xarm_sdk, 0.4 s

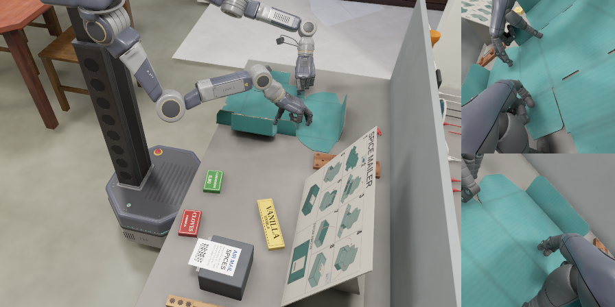R 625 -51 15, 4 1 -100, 97 25 4, 96, tips 15 -12 123, 24 106 124, 6 104 126, -10 40 66, -21 39 59. L 621 162 -2, 2 -5 -100, -15 99 -6, 31, tips 15 -15 107, 16 -79 107, 6 -43 74, -10 -40 66, -21 -39 59. Base. Camera 698 -1132 942, -19 67 -72, 97 26 -1
right.set_servo_cartesian([624.7, -50.7, 15.0, 177.5, 0.4, 104.6])
right.set_gripper_position(850)
right.move_thumb(15.4, -11.9, 122.9)
right.move_index(23.5, 105.8, 123.9)
right.move_middle(5.8, 103.8, 125.9)
right.move_ring(-9.6, 40.4, 65.8)
right.move_little(-21.3, 39.0, 59.4)
left.set_servo_cartesian([620.6, 162.4, -1.8, -176.8, 0.6, -171.6])
left.set_gripper_position(277)
left.move_thumb(15.2, -15.1, 107.1)
left.move_index(15.7, -79.3, 107.3)
left.move_middle(6.5, -43.5, 74.0)
left.move_ring(-9.9, -40.1, 65.7)
left.move_little(-21.5, -39.2, 59.5)
base.move(0.0, 0.0, 0.0)

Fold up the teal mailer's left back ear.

right.set_servo_cartesian([621.3, -51.0, -4.9, 179.9, 0.0, 104.8])
right.set_gripper_position(770)
right.move_thumb(16.2, 7.9, 127.0)
right.move_index(23.6, 105.9, 123.9)
right.move_middle(7.8, 99.1, 127.4)
right.move_little(-21.5, 39.2, 59.9)
left.set_servo_cartesian([621.6, 153.8, -2.8, -176.9, 0.1, -172.1])
left.set_gripper_position(265)
left.move_thumb(16.0, -14.7, 106.7)
left.move_index(15.8, -78.2, 107.3)
left.move_middle(6.5, -43.5, 74.1)
left.move_ring(-10.0, -40.8, 65.1)
left.move_little(-20.6, -38.8, 59.5)
base.move(0.0, 0.1, 0.0)
